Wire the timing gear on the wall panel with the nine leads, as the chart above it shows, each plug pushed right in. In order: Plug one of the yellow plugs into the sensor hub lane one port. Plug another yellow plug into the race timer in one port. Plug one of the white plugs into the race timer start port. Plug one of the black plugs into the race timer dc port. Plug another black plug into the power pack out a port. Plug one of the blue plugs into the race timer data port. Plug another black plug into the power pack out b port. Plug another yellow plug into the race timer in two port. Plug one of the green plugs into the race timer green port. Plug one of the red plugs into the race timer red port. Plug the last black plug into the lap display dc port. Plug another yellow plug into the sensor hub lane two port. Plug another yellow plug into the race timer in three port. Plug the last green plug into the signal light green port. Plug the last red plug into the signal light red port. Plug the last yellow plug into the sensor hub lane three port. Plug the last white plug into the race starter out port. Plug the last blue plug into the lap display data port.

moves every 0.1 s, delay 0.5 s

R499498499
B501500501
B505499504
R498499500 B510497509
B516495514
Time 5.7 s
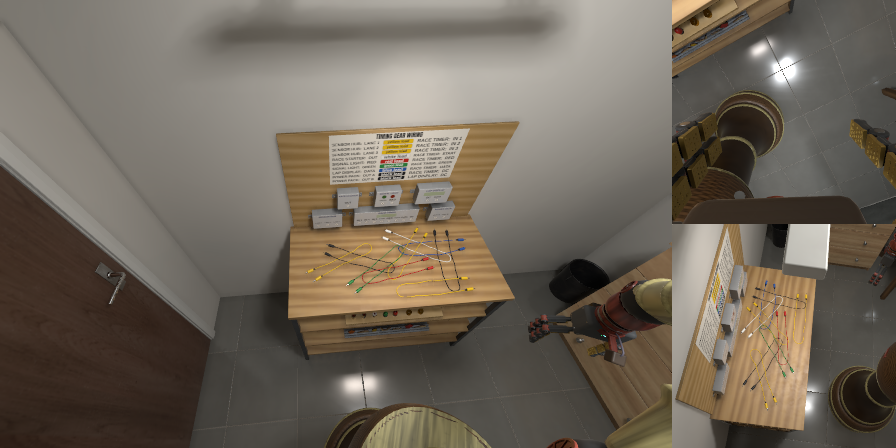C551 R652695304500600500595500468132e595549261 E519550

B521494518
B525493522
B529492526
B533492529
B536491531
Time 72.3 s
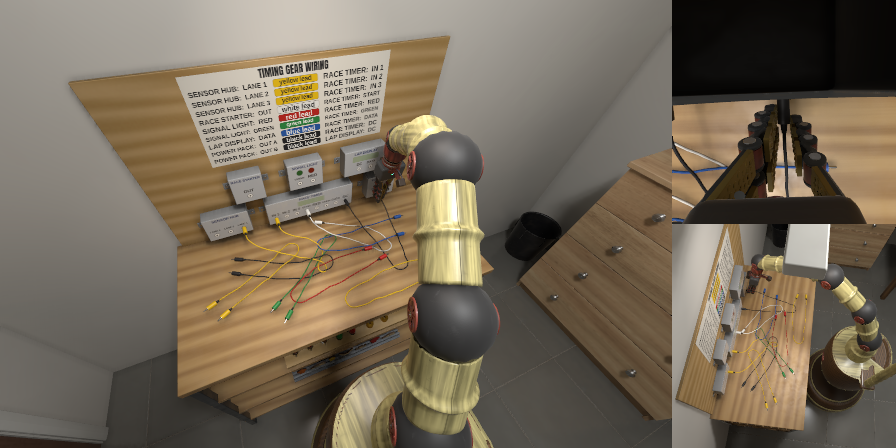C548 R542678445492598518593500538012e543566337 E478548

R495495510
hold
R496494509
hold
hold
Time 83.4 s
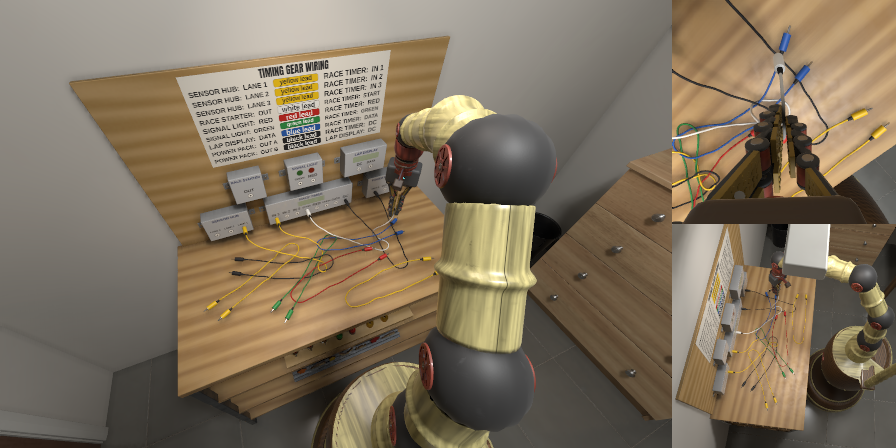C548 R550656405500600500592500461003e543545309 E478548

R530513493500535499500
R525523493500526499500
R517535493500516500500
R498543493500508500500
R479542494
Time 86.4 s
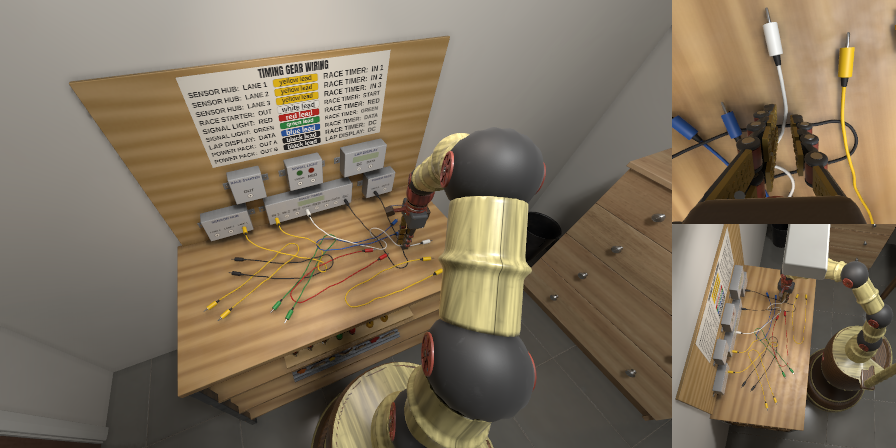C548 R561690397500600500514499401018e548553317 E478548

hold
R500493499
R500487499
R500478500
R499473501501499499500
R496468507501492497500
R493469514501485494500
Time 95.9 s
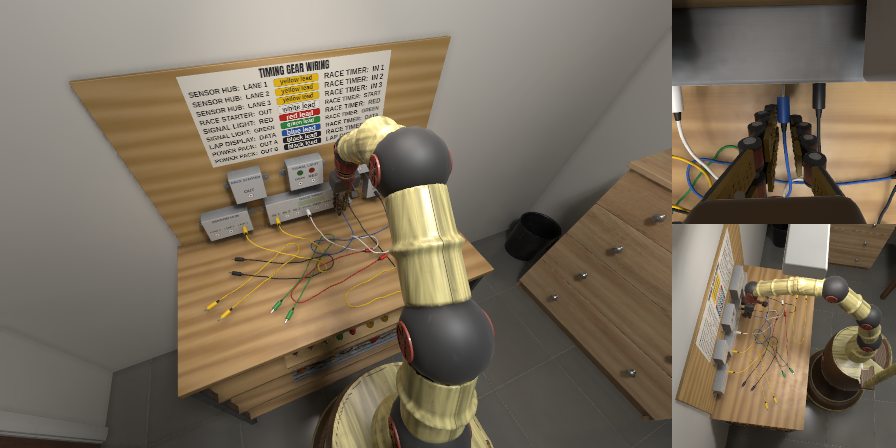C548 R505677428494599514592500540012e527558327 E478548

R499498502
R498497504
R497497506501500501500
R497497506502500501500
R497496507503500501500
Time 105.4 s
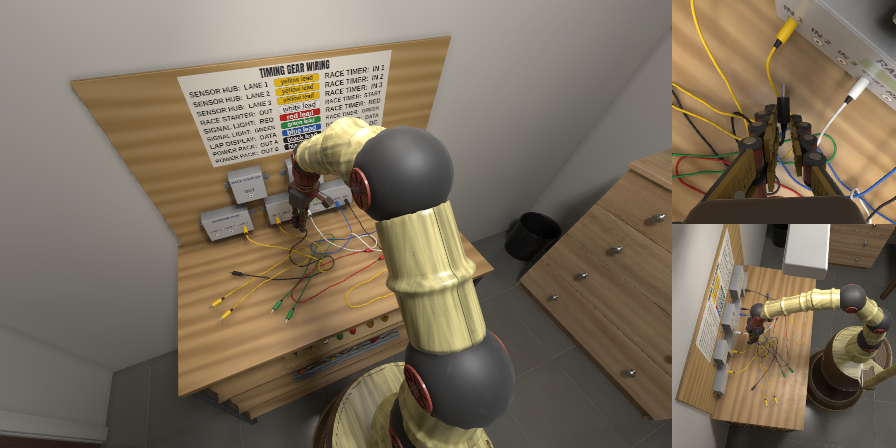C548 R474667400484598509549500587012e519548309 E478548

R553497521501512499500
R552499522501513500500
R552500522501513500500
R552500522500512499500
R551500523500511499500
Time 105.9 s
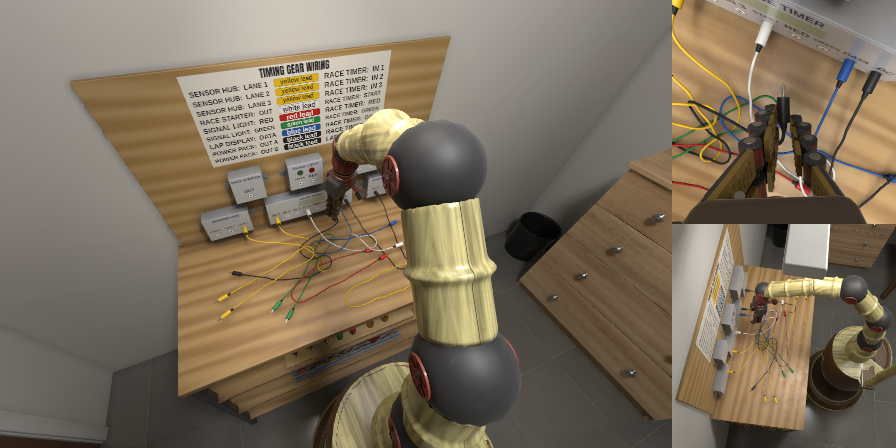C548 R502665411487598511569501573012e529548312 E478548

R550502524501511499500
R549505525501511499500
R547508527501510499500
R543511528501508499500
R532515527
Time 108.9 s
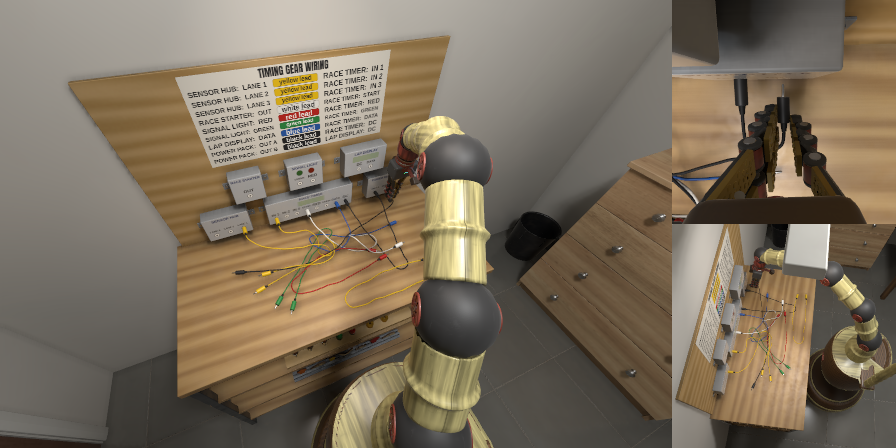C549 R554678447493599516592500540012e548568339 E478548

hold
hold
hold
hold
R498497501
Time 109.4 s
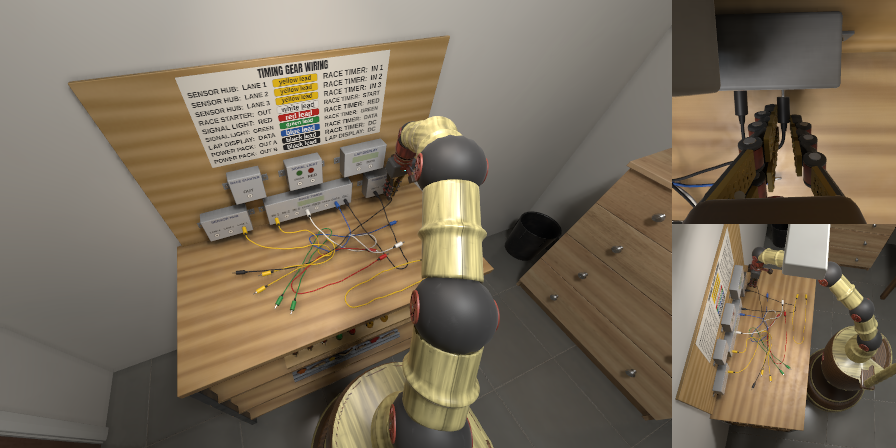C548 R553678449493598516592500540012e548569341 E478548

R497496503
R496496505
R496496506502500501500
R496496507
R495496508
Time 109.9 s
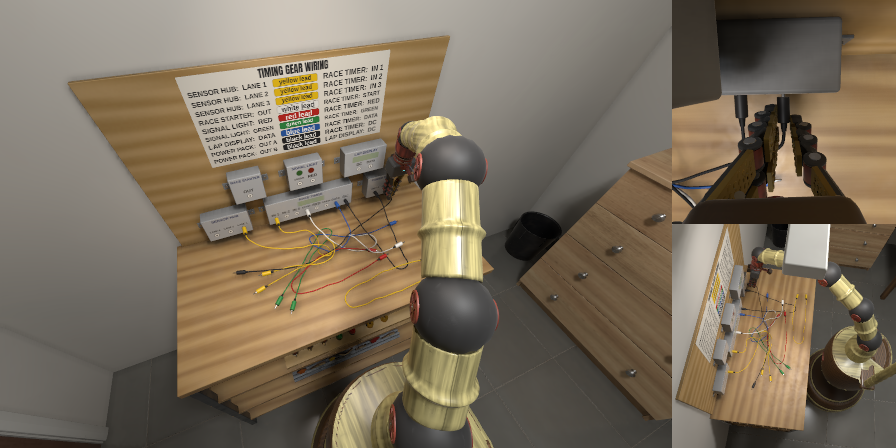C548 R553678450493598516592500539012e548570341 E478548

hold
hold
R498496502502500500500
R499497499500500500516
hold
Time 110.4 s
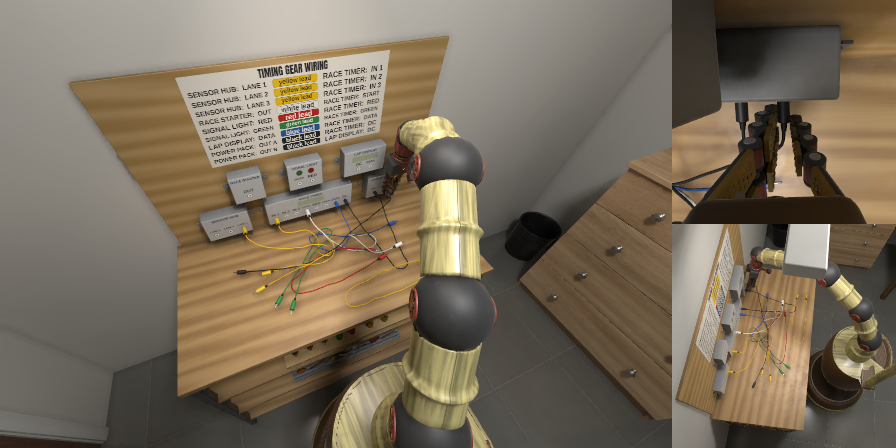C548 R552678452493598516592500539012e547571343 E478548

R499498499
hold
hold
hold
hold
R500497498
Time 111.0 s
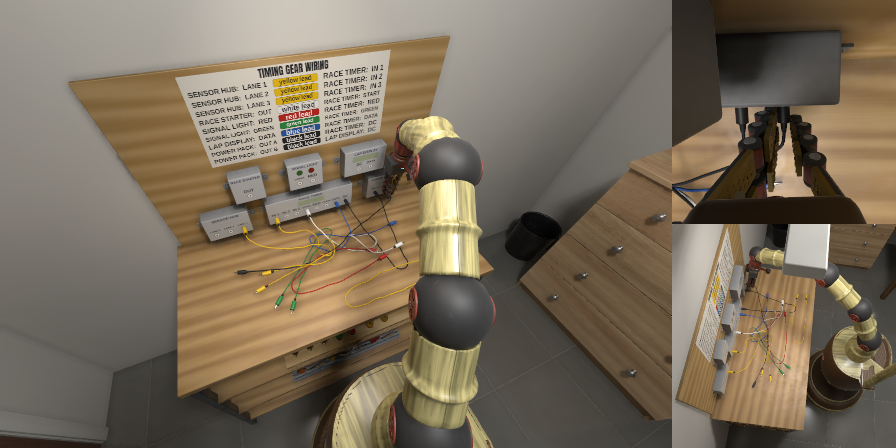C548 R552678451494599515592500539012e547571343 E478548

hold
hold
hold
R500493495
R500487490
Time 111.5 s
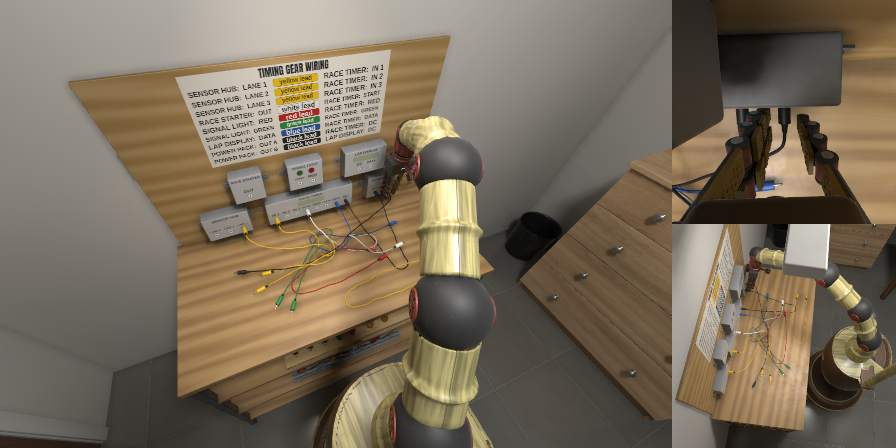C549 R552678451493599515592500539028e548571342 E478548

R494481481
R486481472500498500500
R474482466500494500500
R465486462499490500500
R459490462499487500500
R457493463499484500500
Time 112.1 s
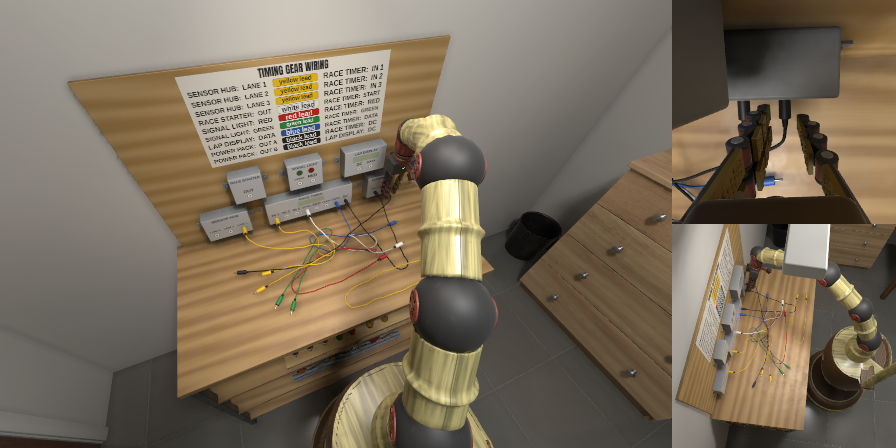C549 R553675449493599515592500539028e548569340 E478548

R456494464500483500500
R455495464500483500500
R454496464499482500500
R454497465499482501500
R454498466499482501500
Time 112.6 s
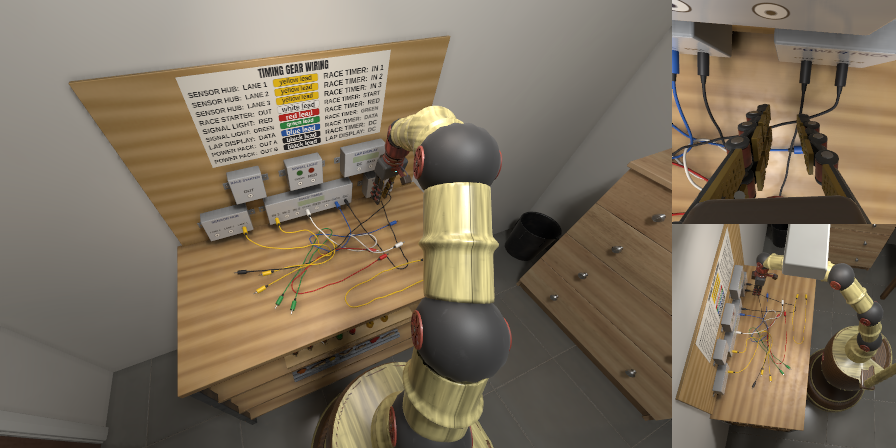C548 R539668433491599515586500551028e542556326 E478548

R454498466499481501500
R454498466499481501500
R454499467499481501500
R454500467499481500500
R454501468500481500500
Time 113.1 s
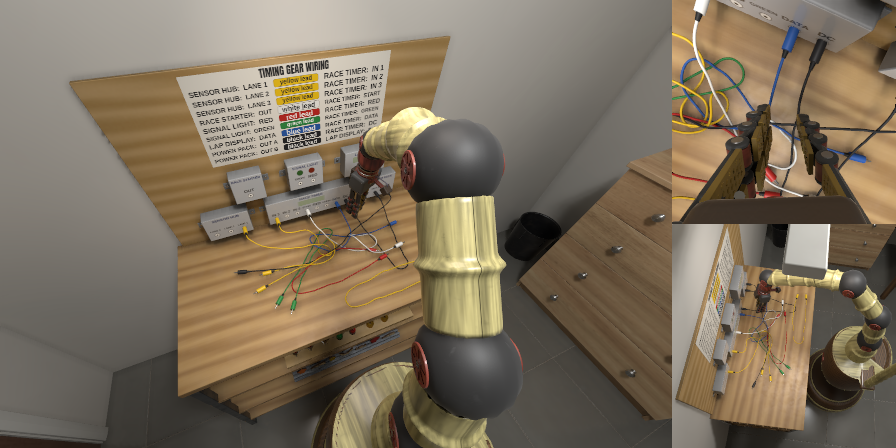C548 R515666414488599512566499575028e534549313 E478548

R454501468500480501500
R454501468499480501500
R454502468499479501500
R454503469499479501500
R454504469499478501500
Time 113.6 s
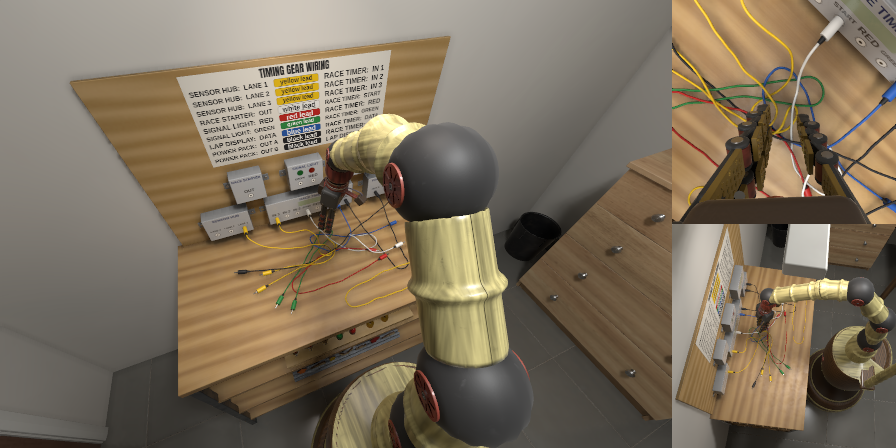C548 R491666397485599507537499593028e527546305 E478548

R456506470499479501500
R462508474499481501500
R469509480500484501500
R480510487500490502500
R490510493
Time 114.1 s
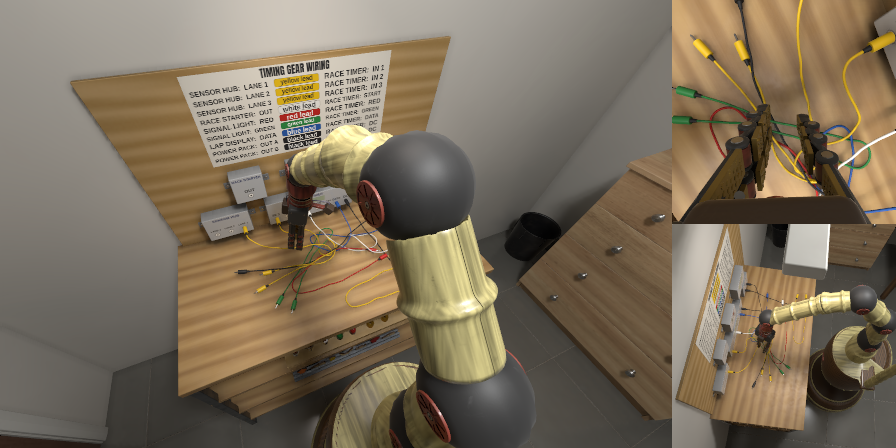C548 R467668380484599501500499600028e520545300 E478548

R498505498499499501500
hold
R501498500
hold
hold
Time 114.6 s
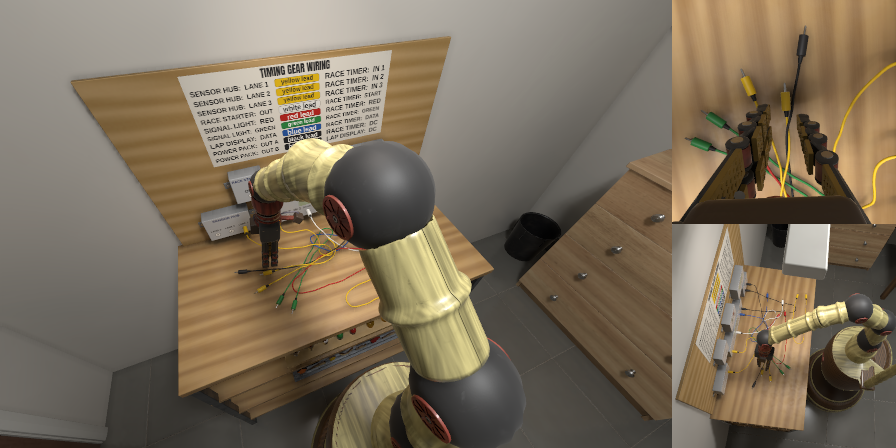C548 R449673368484599495470500595028e512547300 E478548

hold
R502499500
R503499500
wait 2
R501498500
hold
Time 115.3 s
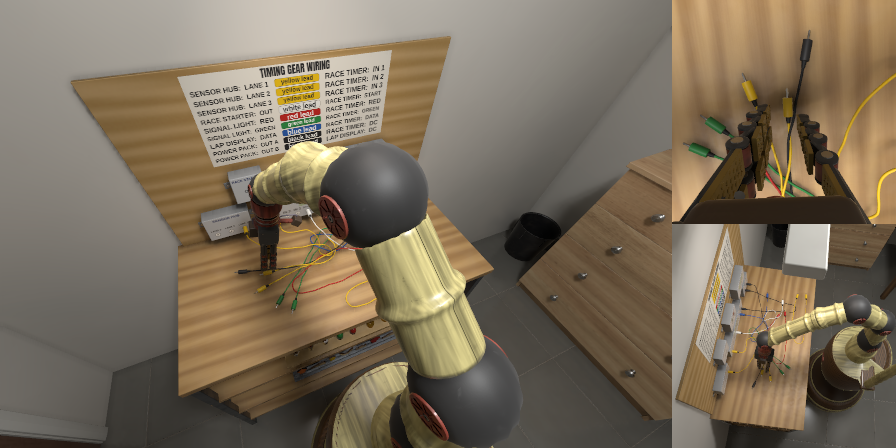C548 R448675368483598494469500595028e511548301 E478548

R499499499500500500479
R493502496
R486507494501500499500
R480512492502500497500
R476516490503500493500
R476520489504499488500
R481522492504499488500
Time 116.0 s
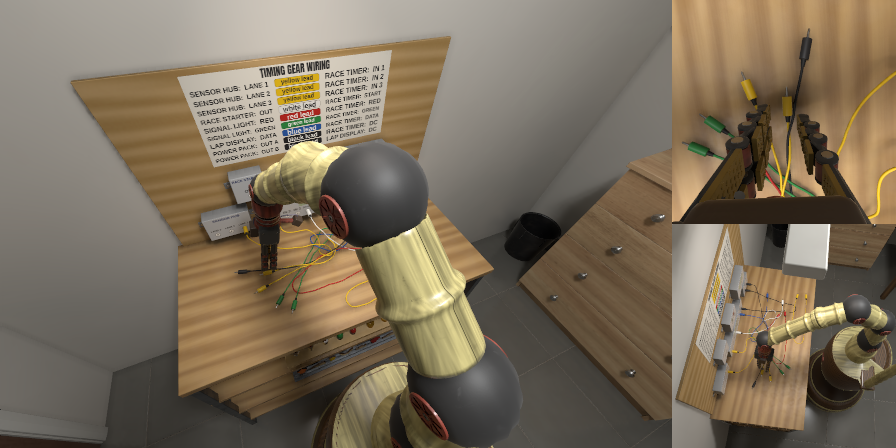C548 R448675368483598494469500595028e511548301 E478548

R490523496
R499518498
R502510499
R502503499500500501518
R501500499
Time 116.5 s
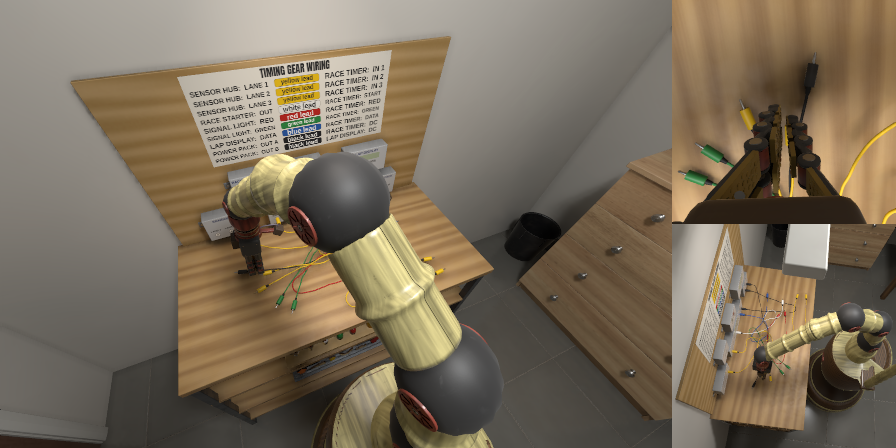C548 R437683364494600498469500595005e501553303 E478548

hold
hold
hold
hold
hold
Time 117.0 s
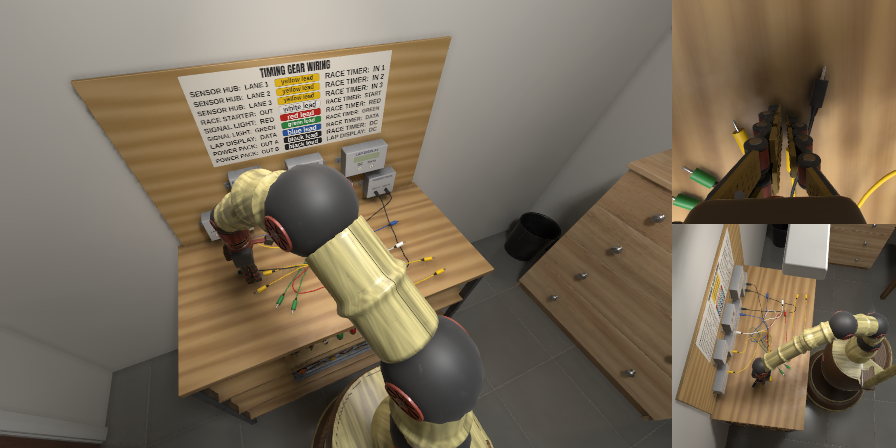C548 R435691362500600500468500595005e495557305 E478548

hold
R503500501
R505500505
R509500508
R514501508
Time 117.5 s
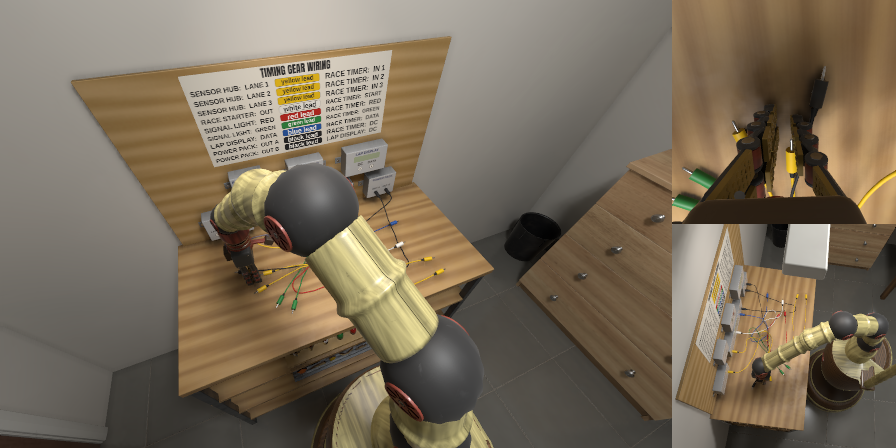C548 R434691363500600500468500595018e495557305 E478548

R517501506
R518501505
R518501504
R518501504
R518501505
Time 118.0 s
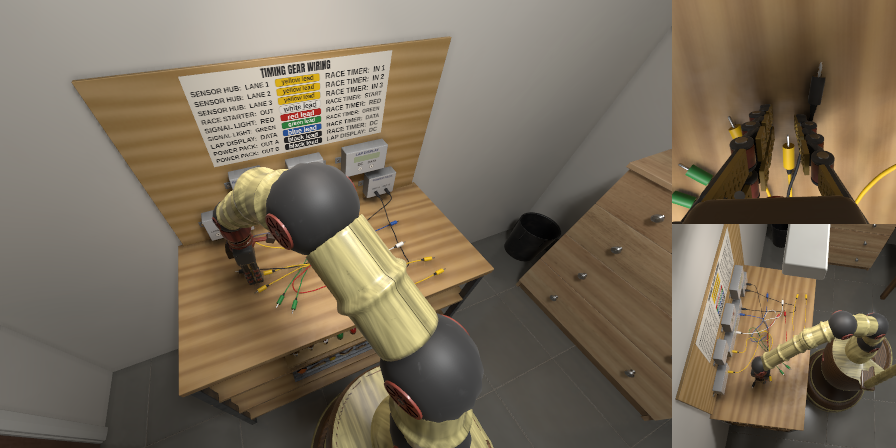C548 R436691365500600500468500595023e496557306 E478548

R518501505
R515500504500500502500
R509499502499500506500
R504498500497500510500
R501497499497500511500
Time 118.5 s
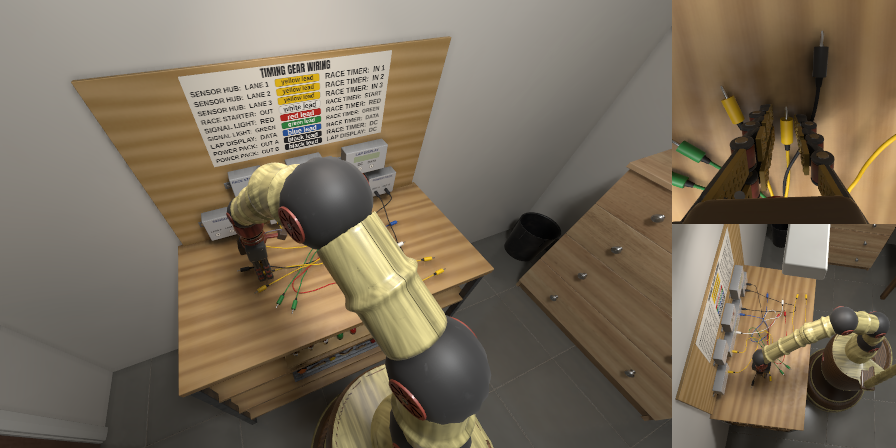C548 R444691368499600500468500595023e500556307 E478548

R500497499498500509500
R500498499499500505500
hold
hold
hold
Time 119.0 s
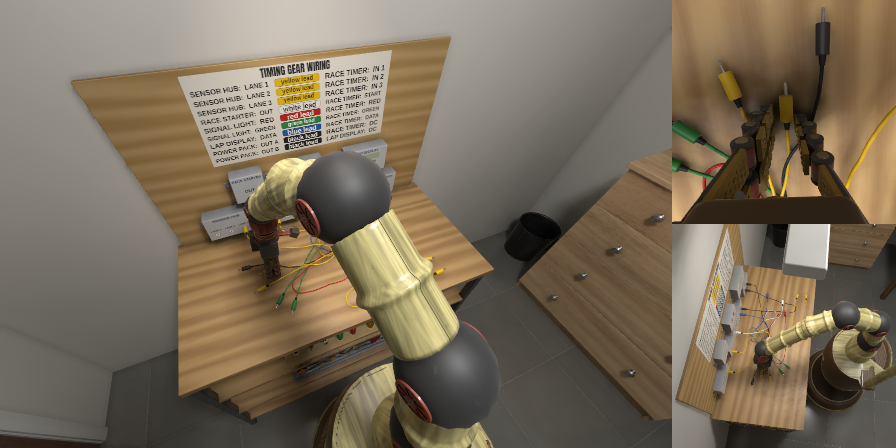C548 R449691369492600497469500595023e505555307 E478548

hold
R499500501
R499500503500500500477
hold
hold
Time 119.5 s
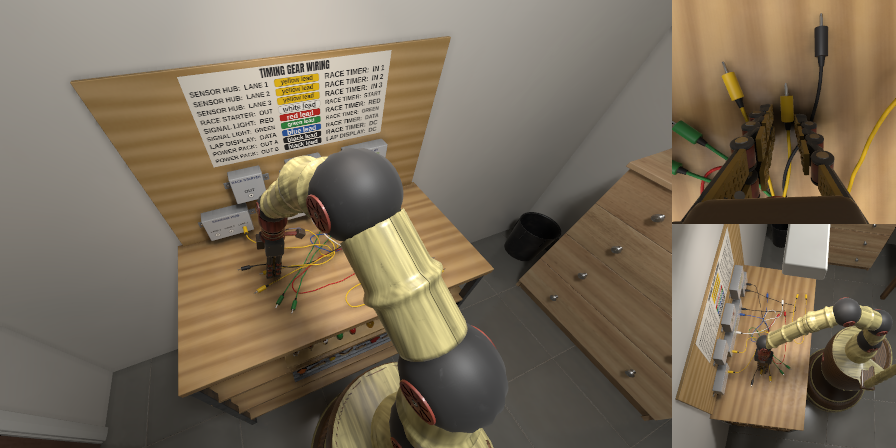C548 R449690369484599495469500595023e507554308 E478548

hold
hold
R500500500501499501500
hold
hold
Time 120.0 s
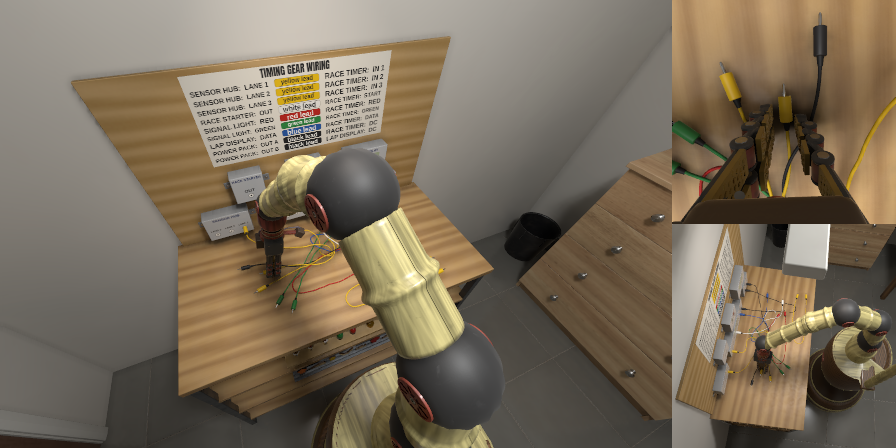C548 R449690370485599494469501595023e507555309 E478548

hold
hold
hold
hold
R500493500
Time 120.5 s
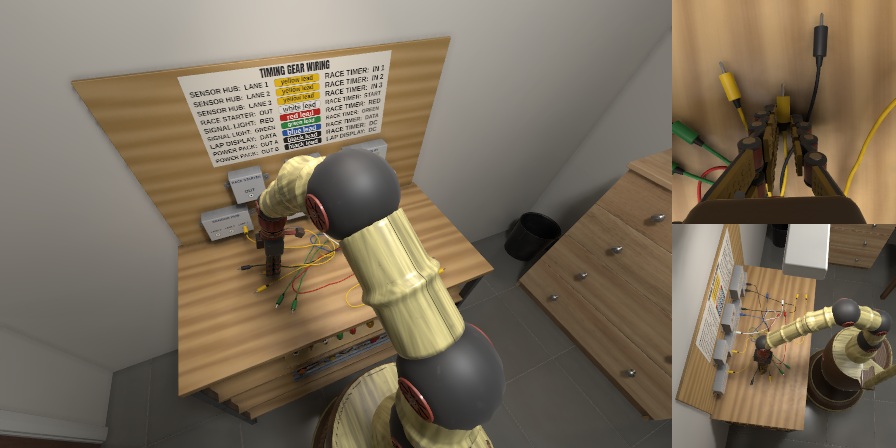C548 R448691370484599494468500595013e507555309 E478548

R501486501
R502475501500502501500
R503467502500506500500
R506462506500515500500
R509463510500524500500
R512469514500531500500
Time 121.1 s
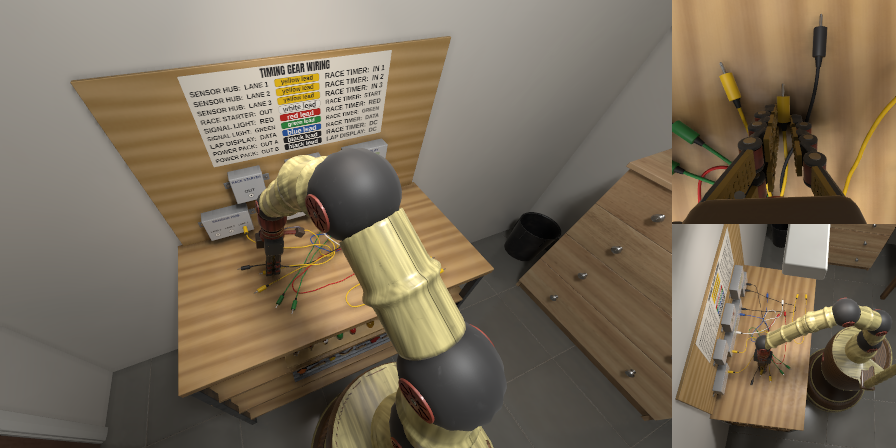C548 R449689370484599495468500595012e507554308 E478548

R513476516499534499500
R514482518499535499500
R514487520500536499500
R514490521500536500500
R514492522500535500500
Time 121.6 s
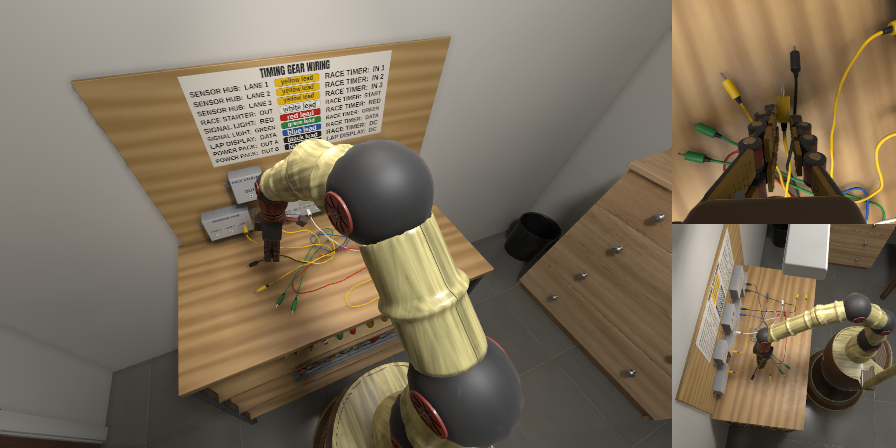C548 R451673373482598500494499600012e513548302 E478548

R514496525500535500500
R513501528500535499500
R510509532500531499500
R507515534501526500500
R503520531501516500500
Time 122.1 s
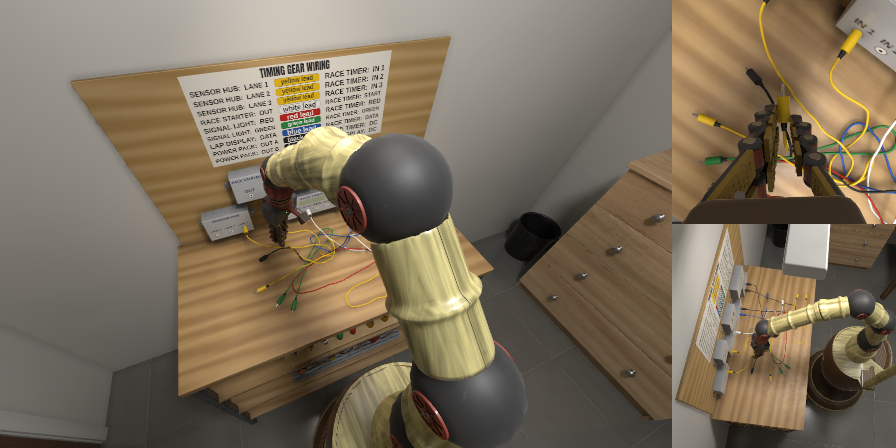C548 R458666384486599509556501583012e516545300 E478548

R499520525
R497516516
R497511509
R499505503
hold
